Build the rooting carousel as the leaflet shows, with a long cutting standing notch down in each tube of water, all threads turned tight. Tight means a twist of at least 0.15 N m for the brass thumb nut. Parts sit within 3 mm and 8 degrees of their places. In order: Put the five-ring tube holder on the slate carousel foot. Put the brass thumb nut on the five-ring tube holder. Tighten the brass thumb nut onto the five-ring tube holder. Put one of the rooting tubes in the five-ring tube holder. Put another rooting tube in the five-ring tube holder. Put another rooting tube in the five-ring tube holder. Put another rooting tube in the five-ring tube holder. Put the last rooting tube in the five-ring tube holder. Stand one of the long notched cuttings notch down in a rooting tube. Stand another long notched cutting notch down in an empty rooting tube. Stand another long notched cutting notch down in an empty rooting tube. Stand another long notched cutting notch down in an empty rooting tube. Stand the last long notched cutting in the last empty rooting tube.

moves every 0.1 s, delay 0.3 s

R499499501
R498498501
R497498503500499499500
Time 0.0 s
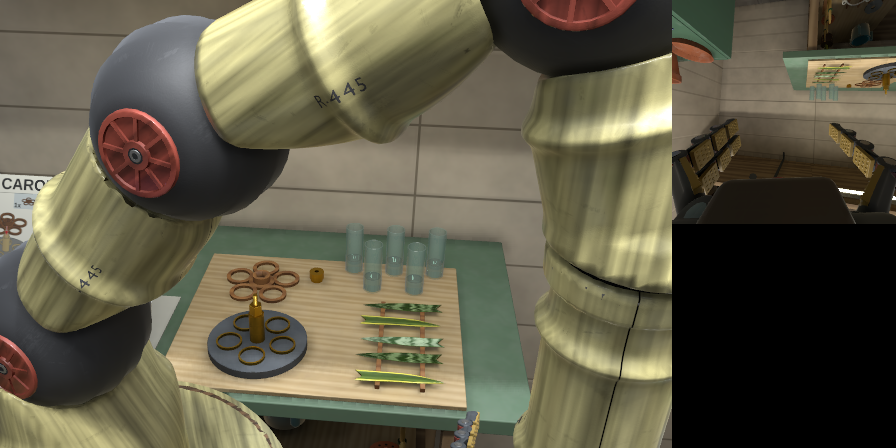C530 R556638386527532591404510525132e526513328

R495498506499497499500
R493498510498495499500
R492497513497493498500
R489496516497491497500
R486496519496489496500
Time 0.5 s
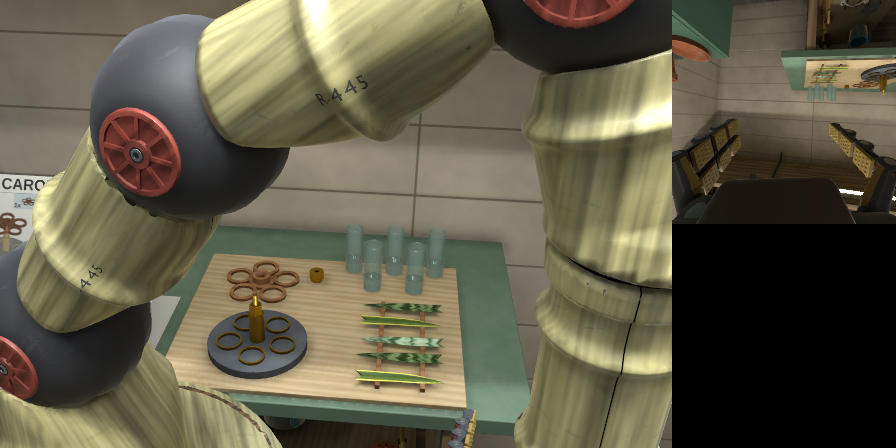C530 R555638388525532591403511522132e526513329

R484496522495487496500
R481495524495485495500
R479495525494483494500
R477496525494482494500
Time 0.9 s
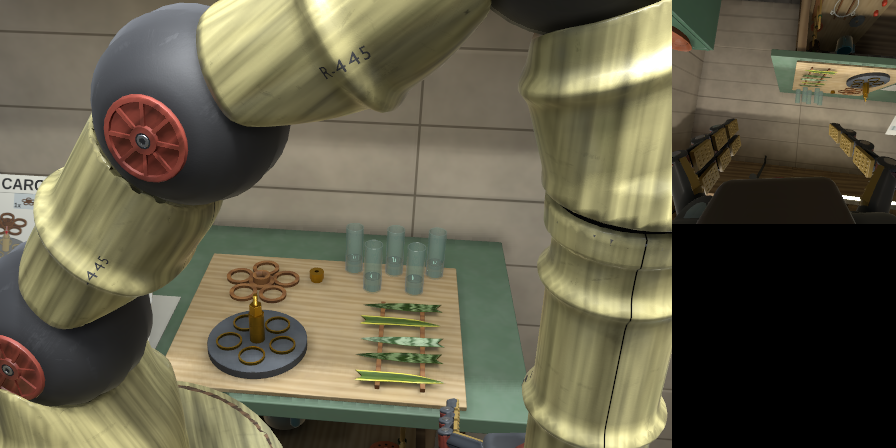C530 R551637395514536592402516508132e526510335

R475496526494480493500
R473496526493479492500
R472495525493477490500
R470495524493476490500
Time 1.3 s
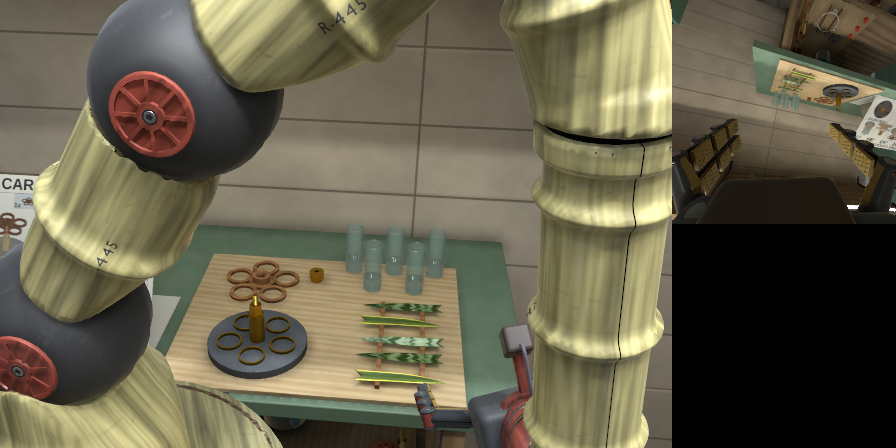C530 R543636405495544590404523483132e524505345

R470496522493475489500
R471496521493475488500
R471496519493474487500
R472495518494474486500
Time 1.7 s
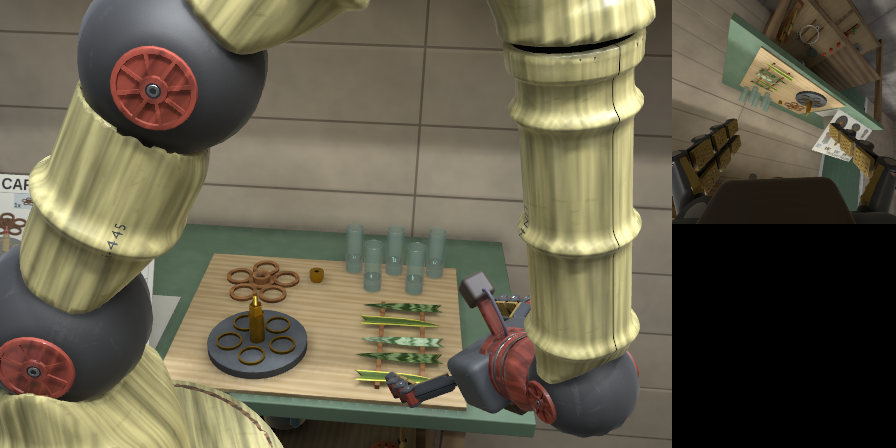C530 R532635416474555579419532451132e519499359

R474494517495473485500
R476494516495473484500
R478493515496473483500
R480492515497473483500
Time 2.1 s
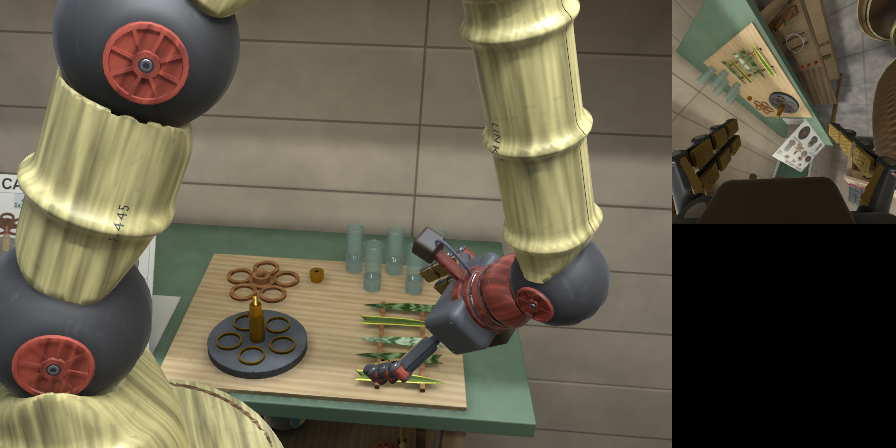C530 R521633424460569560450538423132e509492372

R483490516498473483500
R485489517499473483500
R486488517500473483500
R486486518501474483500
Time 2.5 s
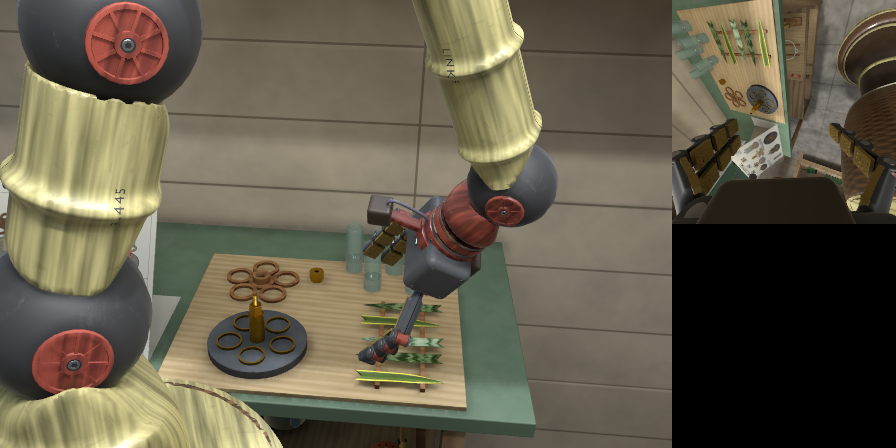C530 R513631431458582539493540408132e495486380

R487484520502475482500
R487483521503476483500
R486482522503477484500
R486481523504478485500
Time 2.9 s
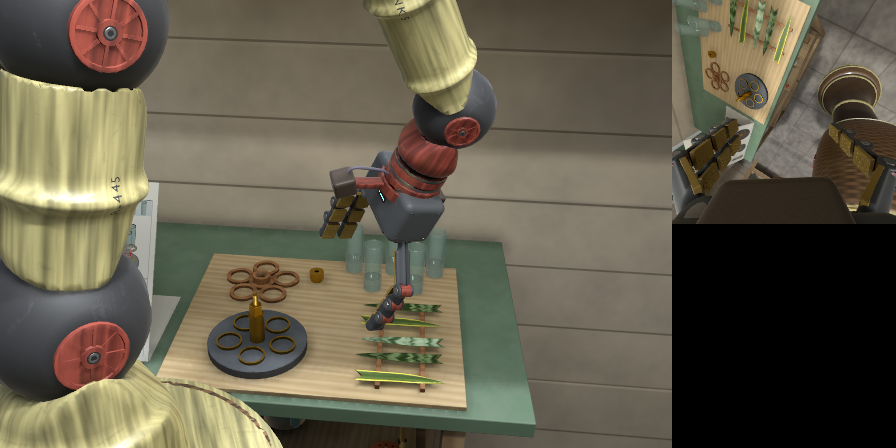C530 R507627440468592524537535414132e481481384

R486480523505479485500
R486480522506480486500
R485480522506481488500
R484480521506482489500
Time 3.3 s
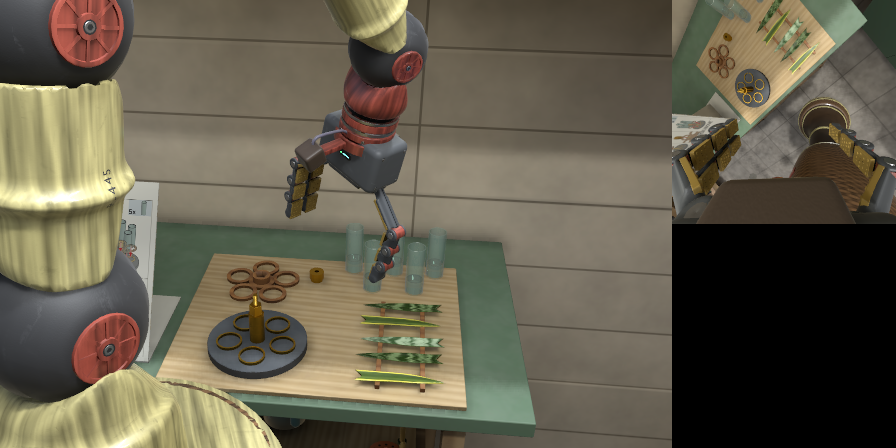C530 R502620450484597519570525433132e469477382

R484480520505484490500
R484480518505486490500
R485482516505487492500
R486483514505488493500
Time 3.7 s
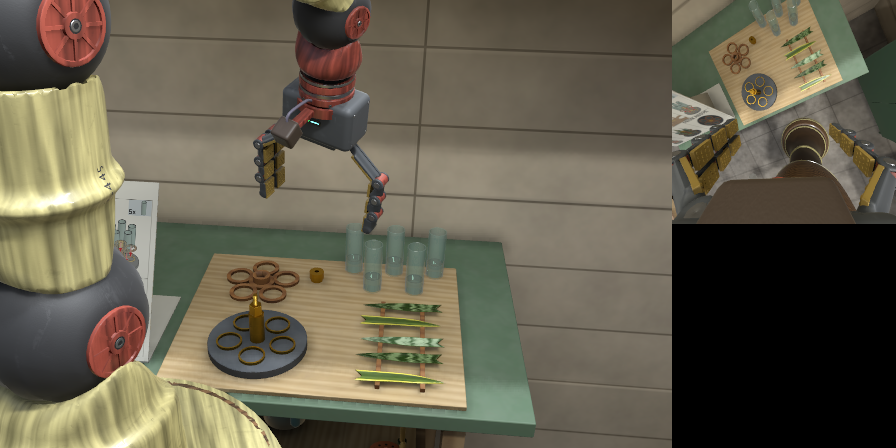C530 R496612459496597523589514456132e460475377

R488485512505490494500
R489487510504492495500
R491490507503494497500
R493492505502495498500
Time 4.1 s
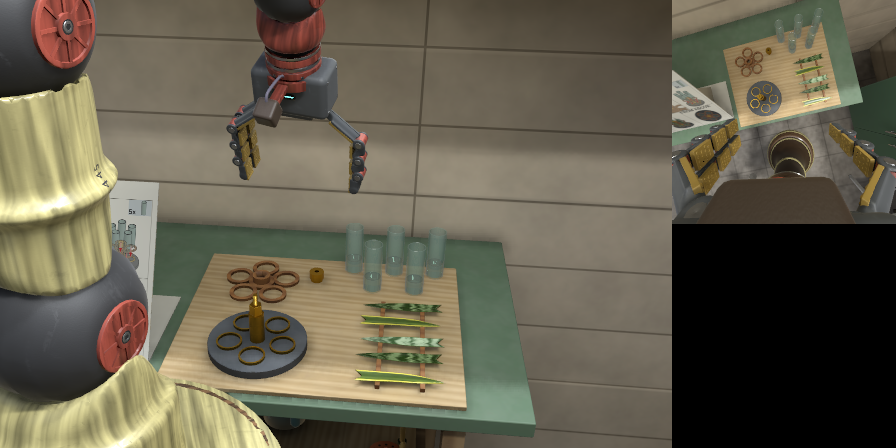C530 R490605466504596529596504473132e455474373

R497495503502497499500
R499497501
hold
hold
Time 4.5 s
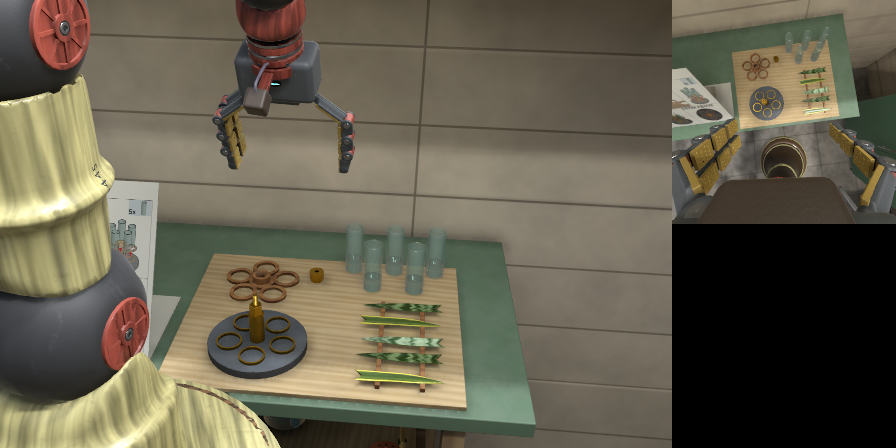C530 R487602470506594533598500482132e453473370

hold
hold
R499497497
hold
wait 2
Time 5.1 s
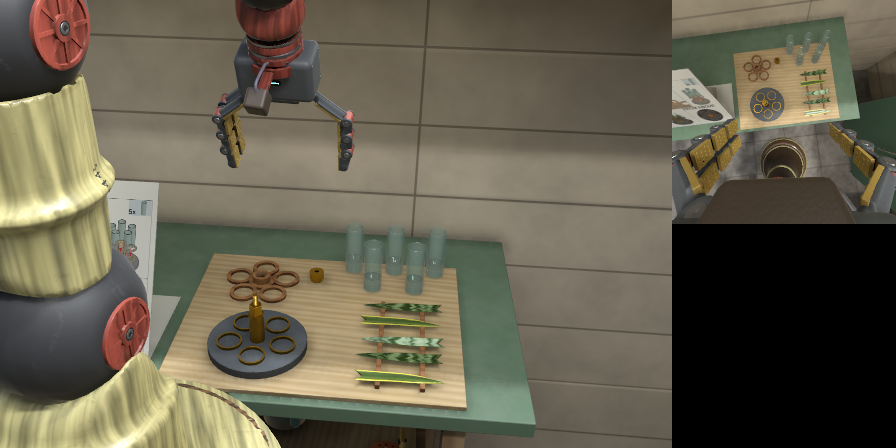C530 R487602470506594534598500482132e453473370

hold
hold
R500501498
R500506498e500508501
R500512498e500515501
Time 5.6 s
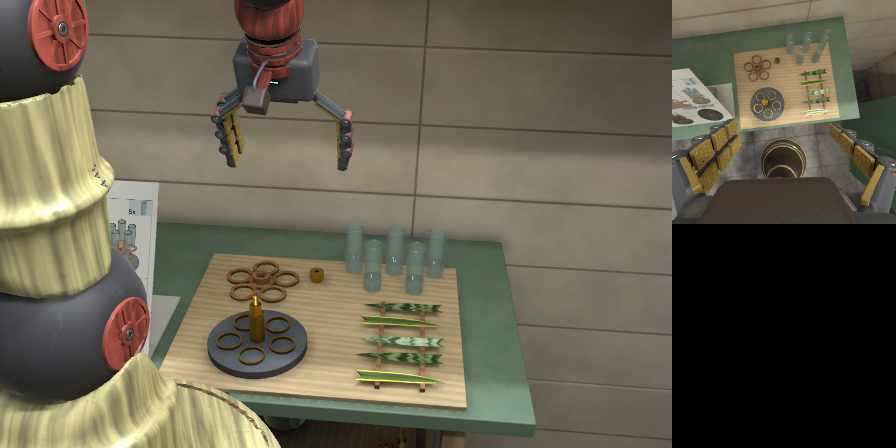C530 R487601470506594534598500482132e453473369

R500517499e500521500
R500520499e500522502
R500525499e501523504
R500526499e502523505
